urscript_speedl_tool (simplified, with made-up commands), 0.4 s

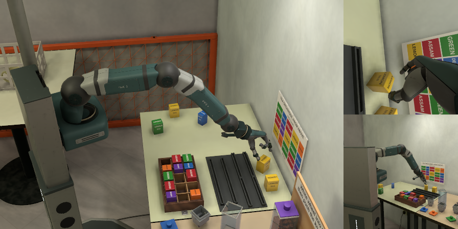R 382 1261 1380, 39 84 -37, 79 -10 61, 39, tips 15 9 124, 16 84 125, 6 43 74. Base. Camera 1356, -1 60 80, 100 2 0

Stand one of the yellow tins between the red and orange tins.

speedl(in_tool([-0.017, 0.002, -0.020, 0.05, 0.77, 1.10]), a=5)
rq_move(178)
set_thumb([0.000, 0.013, 0.000])
set_index([0.000, -0.015, 0.000])
set_middle([0.000, 0.000, -0.003])
set_base([0.000, 0.000, 0.000])
